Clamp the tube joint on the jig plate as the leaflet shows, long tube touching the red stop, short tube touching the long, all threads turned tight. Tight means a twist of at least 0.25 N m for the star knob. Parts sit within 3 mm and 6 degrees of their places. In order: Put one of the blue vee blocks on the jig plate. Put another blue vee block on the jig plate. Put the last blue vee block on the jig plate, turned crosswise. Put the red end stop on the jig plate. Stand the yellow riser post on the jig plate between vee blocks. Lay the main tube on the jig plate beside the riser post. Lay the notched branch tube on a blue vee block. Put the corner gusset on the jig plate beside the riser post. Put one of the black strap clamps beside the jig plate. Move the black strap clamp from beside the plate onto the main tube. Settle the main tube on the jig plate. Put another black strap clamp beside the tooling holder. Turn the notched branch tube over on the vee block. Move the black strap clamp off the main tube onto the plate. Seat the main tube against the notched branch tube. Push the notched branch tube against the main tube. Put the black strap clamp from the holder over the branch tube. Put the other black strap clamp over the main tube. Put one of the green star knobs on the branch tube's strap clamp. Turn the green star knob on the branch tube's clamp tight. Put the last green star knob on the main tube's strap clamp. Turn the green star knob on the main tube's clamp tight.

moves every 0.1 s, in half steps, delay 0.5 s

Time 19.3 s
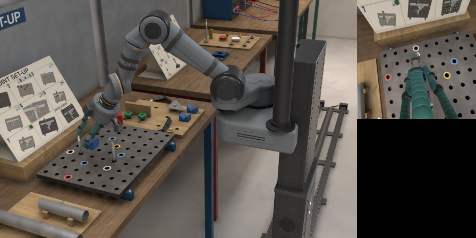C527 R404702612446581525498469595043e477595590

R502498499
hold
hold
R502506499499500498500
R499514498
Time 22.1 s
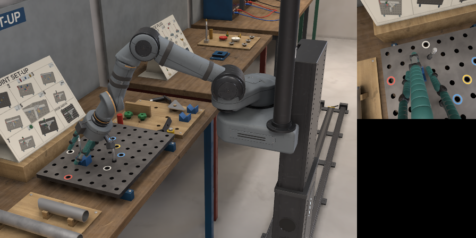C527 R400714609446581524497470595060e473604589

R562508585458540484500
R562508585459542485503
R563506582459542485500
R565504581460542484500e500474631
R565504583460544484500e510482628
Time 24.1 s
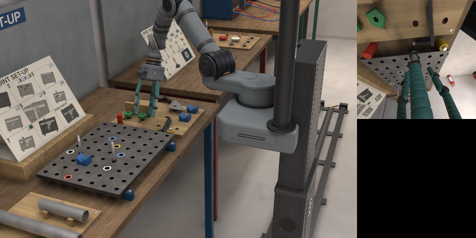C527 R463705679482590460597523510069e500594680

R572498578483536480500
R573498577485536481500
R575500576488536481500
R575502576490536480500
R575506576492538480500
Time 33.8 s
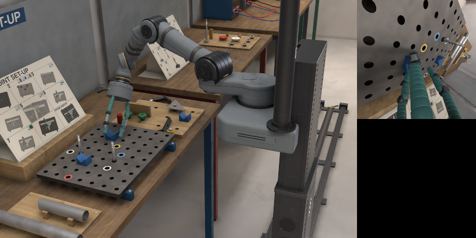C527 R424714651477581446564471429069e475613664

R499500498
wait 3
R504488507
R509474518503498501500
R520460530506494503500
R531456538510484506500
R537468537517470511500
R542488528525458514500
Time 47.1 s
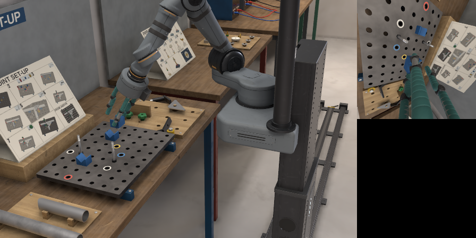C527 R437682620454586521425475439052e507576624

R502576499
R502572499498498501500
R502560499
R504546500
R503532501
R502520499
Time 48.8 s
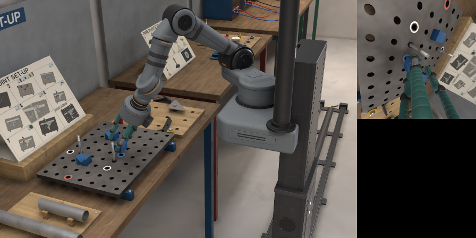C527 R436709620453586521425474439052e498594620

R500512500
R500506500
hold
hold
R500502500
R500506500
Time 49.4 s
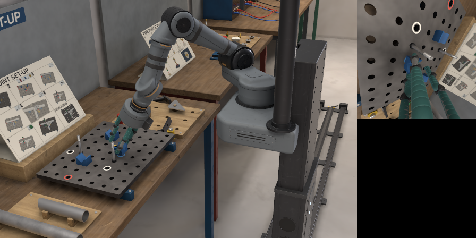C527 R437712620454587520425475439052e497596619

R500508500
R500510500502500499510
hold
hold
hold
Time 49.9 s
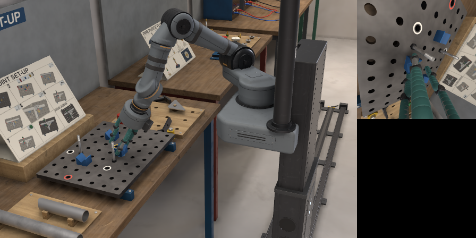C527 R437713620454586520425474439052e497598619

hold
hold
R507488496
R515474494497500499500
R524458494496506500500
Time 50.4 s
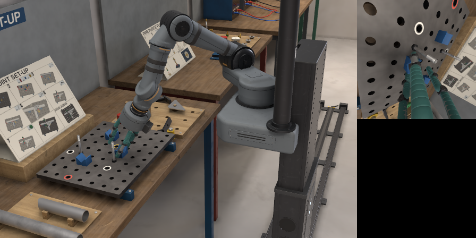C527 R437714620454586521425475439062e496599618

R528452501491516500497
R521466519481530498497
R509488536472542499489
R502500544469548500500
R502502544469550500492
R504500543469550500500
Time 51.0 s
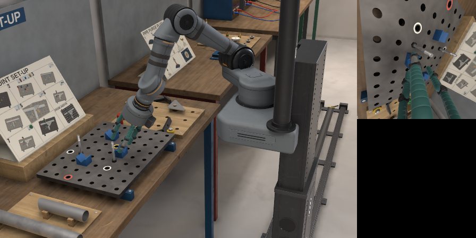C527 R441706619455587520422473444061e501591620

R503500541470550502500
R502502544472548503500
R502502544472548503500
R502500544471550504500
R501500545471550504500
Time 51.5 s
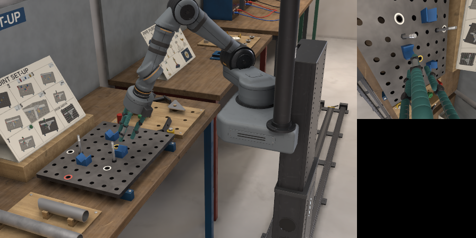C527 R443705630462592513407463490047e501587631

R501500545471548506500
R500500543471550506500
R501498546471550506500
R501498545472548508500
R500500547474550507500
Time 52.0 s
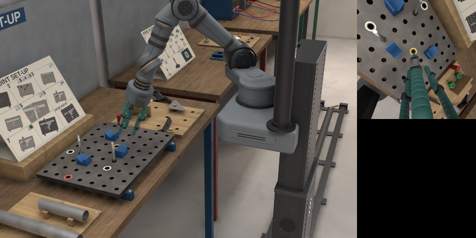C527 R443705642464593505416465542047e502586642

R502500548474550507500
R500498547473550509500
R500498552474550511500
R502498555476550510500
R502498553476550510500
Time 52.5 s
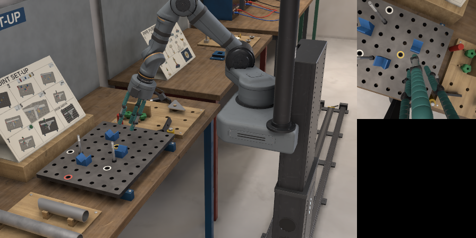C527 R443705654459591499448478583047e503586652

R501498554477552512500
R503498557477552512500
R503498559476550515500
R504496561477550516500
R504498561479550515500
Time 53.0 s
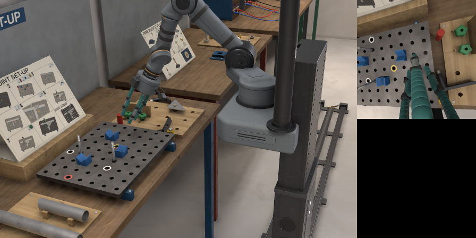C527 R443704668450587499493498600047e505587662

R503500559481548515500
R495508552485540515500
R488516542489530510500
R483520524494516505500
R482518509
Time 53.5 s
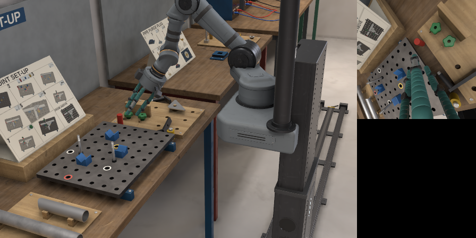C527 R444704683441580506539521590047e509590670

R491512500
hold
hold
R500500500
hold
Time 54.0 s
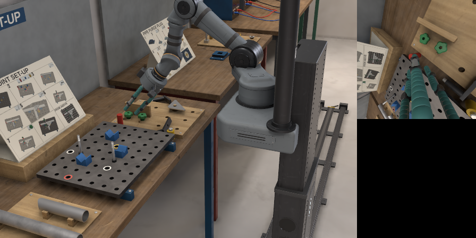C527 R441708693437577513556533576047e506595674

hold
hold
R490510503
R477522507
R467532510502500499500
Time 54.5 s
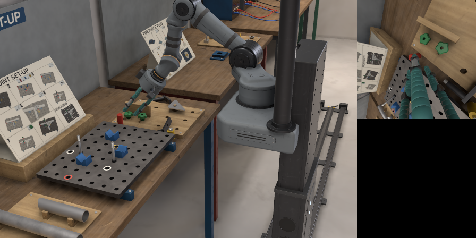C527 R440708693437577513556533576047e506596674

R465536511
R469534509
R474530507
R481522503
R488514504
R495506503
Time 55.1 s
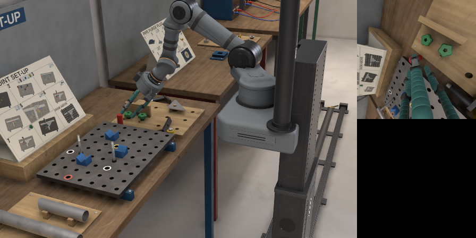C527 R435713694437577513556532577047e500602676

hold
hold
R499500498500498500472
hold
hold
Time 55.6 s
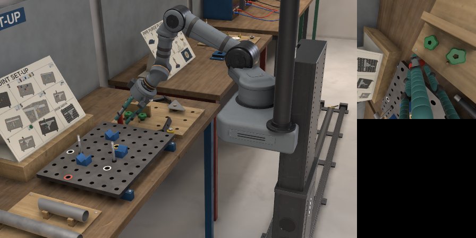C527 R430720695437577514556532577047e496608676

hold
hold
hold
hold
hold
hold
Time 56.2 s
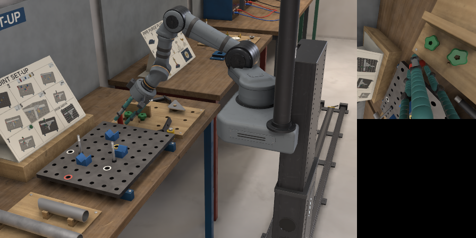C527 R429720695437577513555532577048e496608677

hold
hold
hold
R500498500
R500486500
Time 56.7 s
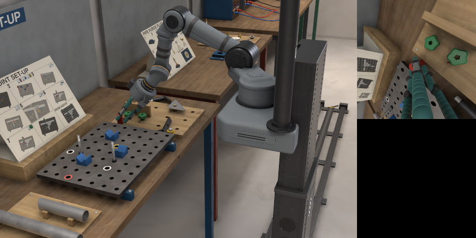C527 R429720695437577513555532577030e496608677

R500472500
R500468500
R500472500
R500482500
hold
hold
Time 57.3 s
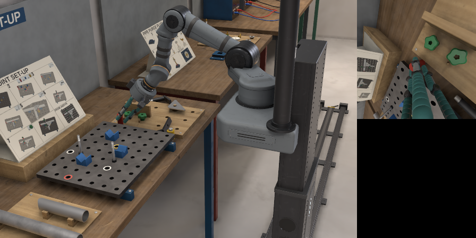C527 R429718695437577513555532577029e497606676

hold
R500482500
R497460495
R493436474500498500500
R486422451500496500500
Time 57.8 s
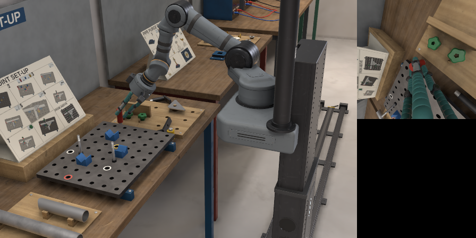C527 R430713695437577513555532577029e498603675

R481414438502494499500
R479416430502492499500
R476424422500490500500
R474436414500490500500
R471454405499490498500
R468470395499488498500
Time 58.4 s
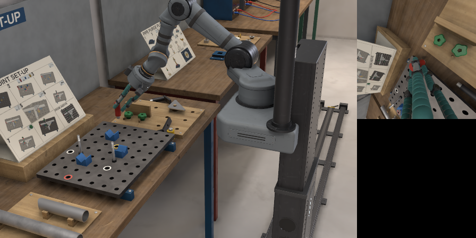C527 R428699689437577512554532578029e503590667

R467480393500488500500
R467482393500488500500
R468486395500488500500
R467488393500488500500
R467490393500488500500
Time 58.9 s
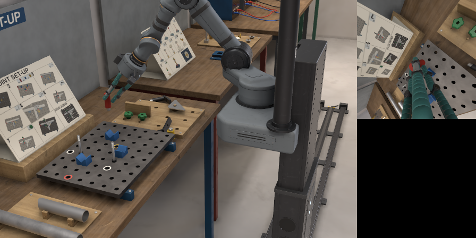C527 R421683666438578507547530583029e505580653

R467492393500488500500
R467494393501490502500
R470498394501490502500
R470506394500488500500
R469514397500488500500
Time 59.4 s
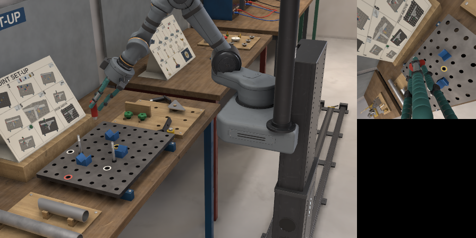C527 R413679637438578500538531587029e498577636

R472534406499490503500
R474558414499490503500
R477572424499492503500
R480576431498492501500
R487570448
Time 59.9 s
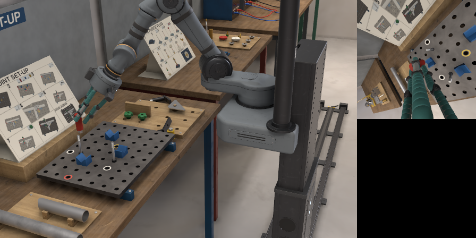C527 R404679608439579493528530591029e488578617

R492560468500496500500
R498542488
R501528497
R501514502
hold
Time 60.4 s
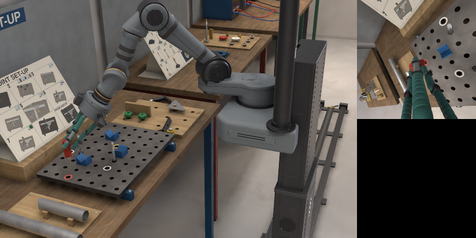C527 R398696587439578488521531593029e474590604

hold
hold
hold
R501504502
R501512502
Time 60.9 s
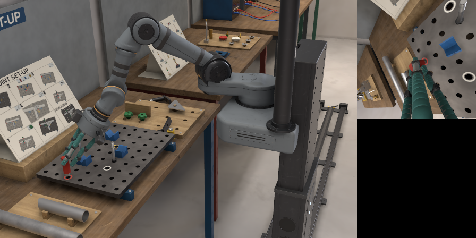C527 R397705584439578487520531593029e470596602

R500514500498498501500
R500510500
R502506499
hold
hold
R500498500
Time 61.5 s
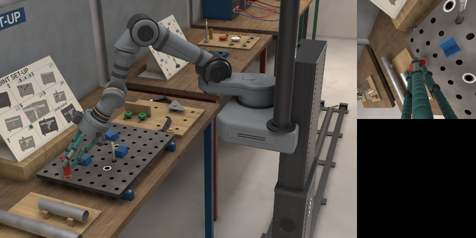C527 R397708584439578487519531593029e469597602

hold
R500502500
R500506500
R500508500
R500508500500500500518
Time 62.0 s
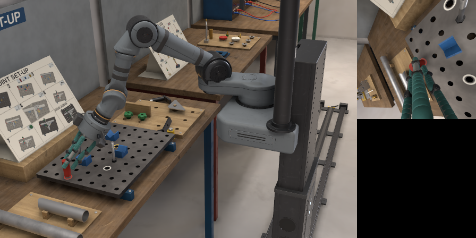C527 R397709584439578486519531593029e469598603

hold
hold
hold
hold
R500502500
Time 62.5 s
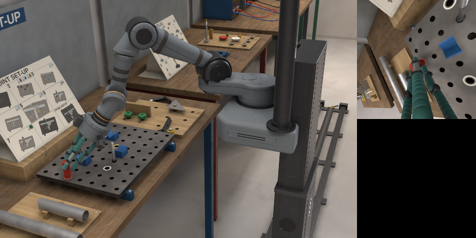C527 R397710584439578486519531593031e468600603

hold
hold
hold
R510488502
R521474505
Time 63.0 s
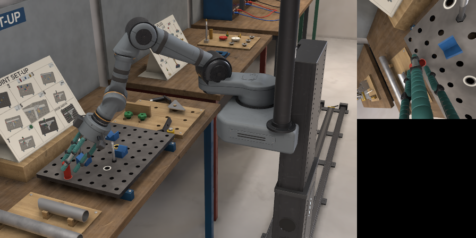C527 R397710584439578486519531593047e468600603

R536458513502502499500
R549444524500506496500
R552438543494514489500
R550440566492524484500
R551448582492530480500
R555460584493532477500
